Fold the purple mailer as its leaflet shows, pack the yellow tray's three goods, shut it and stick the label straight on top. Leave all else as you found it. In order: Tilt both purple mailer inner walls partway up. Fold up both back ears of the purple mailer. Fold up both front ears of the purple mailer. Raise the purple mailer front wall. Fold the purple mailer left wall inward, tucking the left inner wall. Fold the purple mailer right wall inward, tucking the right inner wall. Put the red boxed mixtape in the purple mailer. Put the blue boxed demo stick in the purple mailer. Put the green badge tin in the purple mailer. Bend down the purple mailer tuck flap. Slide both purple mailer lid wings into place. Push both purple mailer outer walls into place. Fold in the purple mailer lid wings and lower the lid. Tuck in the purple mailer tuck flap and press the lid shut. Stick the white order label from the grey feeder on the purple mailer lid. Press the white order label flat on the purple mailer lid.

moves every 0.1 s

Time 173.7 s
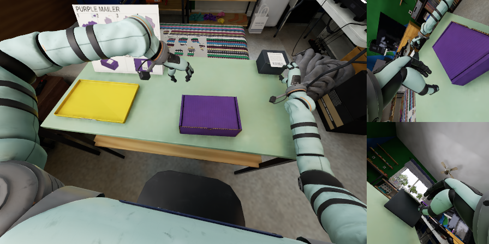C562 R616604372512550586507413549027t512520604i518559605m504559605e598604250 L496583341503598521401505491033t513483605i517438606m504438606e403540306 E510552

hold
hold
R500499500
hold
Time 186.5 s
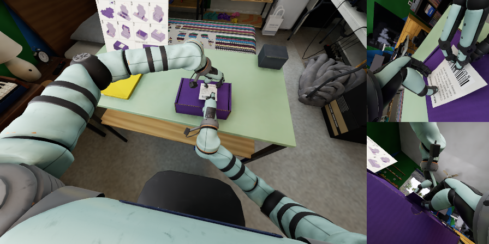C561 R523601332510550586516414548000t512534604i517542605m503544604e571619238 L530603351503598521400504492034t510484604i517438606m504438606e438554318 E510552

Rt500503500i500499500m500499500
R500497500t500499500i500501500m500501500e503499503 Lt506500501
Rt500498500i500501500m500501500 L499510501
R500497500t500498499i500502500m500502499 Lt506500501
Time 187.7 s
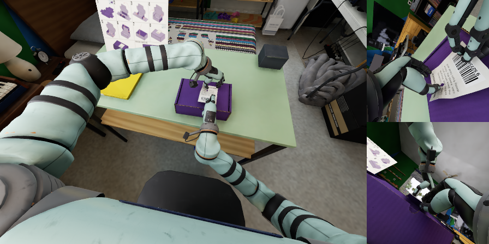C562 R523600327510550586516414548007t513527604i516545606m503548603e572620235 L530602351502598520400504492033t517484604i517438606m504438606e438554317 E510552

R497497483
R498497483t500501500i500505500m500500501 Lt498500501
R498499487i501506500m500501502 Lt498501501
R498499490499500500500t501501501i501506500m500502502
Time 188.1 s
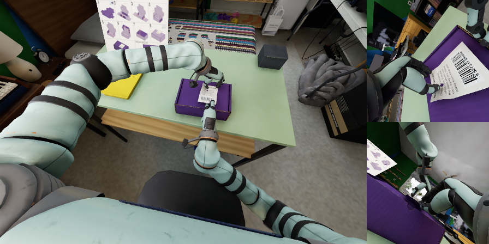C561 R521600320510550586516414548007t512528604i516546606m503548605e571621231 L530602351502598520400504492033t515483605i517438606m504438606e438554318 E510552

R500494496493500498500i501507500e495501500 Lt498501501
R501488503487500496500i501506500e489501508 Lt498501500
R502486509487500496500 Lt498501500
R503486515491500497500i501500499 Lt497501500
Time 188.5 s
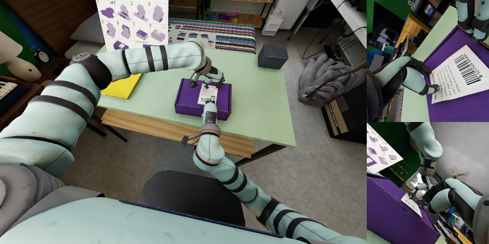C561 R522595322513562577512422561010t513528604i517552607m503549605e567621233 L530602351502598520400504492033t515483604i517438606m504438606e438554318 E510552

R504488522495500499500
R505491527 Lt496502501
R506496529e501494522
R507502529e505494520
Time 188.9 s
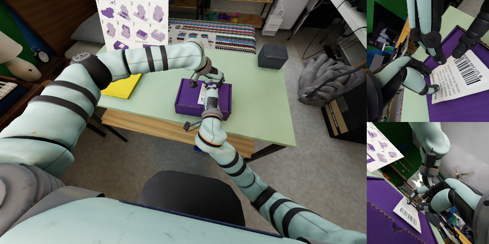C561 R524593333513564575512423563009t513528604i518550606m503549605e564619242 L530602351502598520400504492033t515483604i517438606m504438606e438554318 E510552

R506510527e507495514 Lt495502501
R504516522e507496509 Lt495502500
R503516513
R501514505 Lt494502500
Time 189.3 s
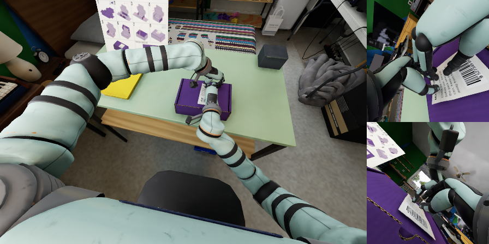C561 R525598340513564576512423563009t513528604i518550606m503549605e567618246 L530602351502598520400504492033t514484604i517438606m504438606e438554318 E510552

R501513503
R501512502
R499507496 Lt494502501
R498504490
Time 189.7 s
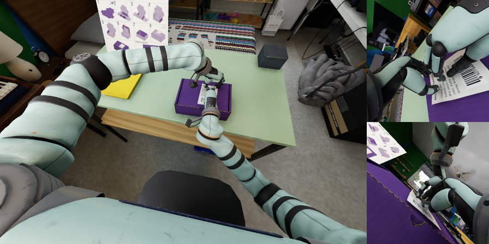C561 R525603340513564576512423563003t513535603i518550606m503549605e568618244 L530603351502598520400504492033t514484604i517438606m504438606e438554318 E510552

R497502487t499492502 Lt494502501
R497502486t499490503
R498502486t499489503e501503490 Lt493502500
R498501488t499488503e502502492
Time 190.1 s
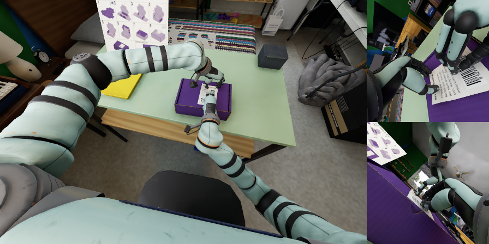C561 R524603332513564576512423563003t513534603i518550606m503549605e568620239 L530602351502598520400504492033t513483605i517438606m504438606e438554318 E510552

R498501493t499487503
Rt499487503
R500502501t499487503
Rt499486503 Lt493502500
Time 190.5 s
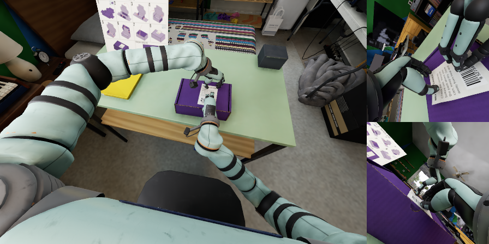C561 R523603331513564576512423563005t513533604i518550606m503549605e568620238 L530603351502598520400504491033t513484604i517438606m504438606e438554318 E510552

Rt499485503 L499510504
L499504505
Rt498484503 L498497505
Rt498483502 L494491507
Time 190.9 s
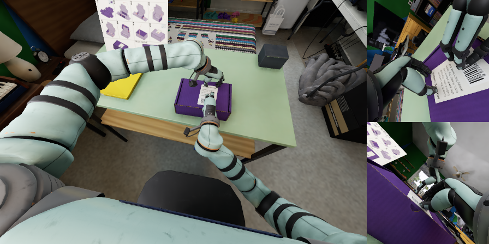C562 R523602330513564576512423563005t513532604i518550606m503549605e567620237 L529602351503598520400505492034t507484604i517438606m504438606e437554317 E510552

L490486507t501502500
Rt498482502 L493489503t505499500
L498496500
Rt499482503 Lt504499500
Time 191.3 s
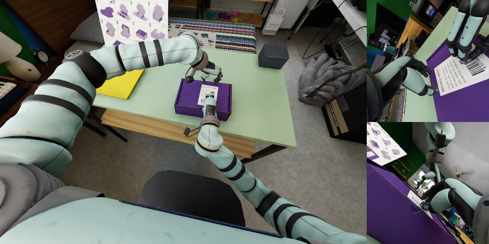C562 R523602330513564576512423563006t513531604i518550606m503549605e567620236 L527599353504598520400505492034t511484605i517438606m504438606e435552317 E510552

Rt499481503 Lt502499500
hold
Rt499481503 L500499499
Rt499480503
L500500498
Rt499479502
hold
